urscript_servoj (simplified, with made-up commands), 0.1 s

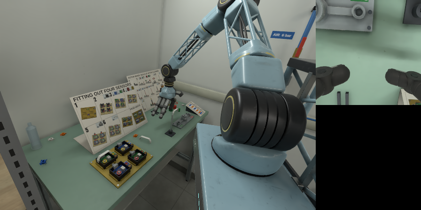R joints 91 50 34 105 -42 42 -96, 312 -585 94, -5 3 -100, 44 90 1, 49, tips 0 -38 161, 30 124 157, 0 34 160, -30 122 159. Torso joints 633. Base. Camera 250 362 584, 12 -89 -43, -98 -17 8
servoj([1.5909, 0.8655, 0.5899, 1.8335, -0.7402, 0.7405, -1.6820])
rq_move(173)
set_thumb([0.000, -0.038, 0.161])
set_index([0.030, 0.124, 0.157])
set_middle([0.000, 0.034, 0.160])
set_ring([-0.030, 0.122, 0.159])
set_torso([0.633])
set_base([0.000, 0.000, 0.0000])

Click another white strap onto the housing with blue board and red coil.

servoj([1.5952, 0.8710, 0.5944, 1.8272, -0.7336, 0.7495, -1.6908])
rq_move(182)
set_thumb([0.000, -0.036, 0.158])
set_middle([0.000, 0.030, 0.160])
set_ring([-0.030, 0.124, 0.157])
set_base([0.000, 0.000, 0.0003])
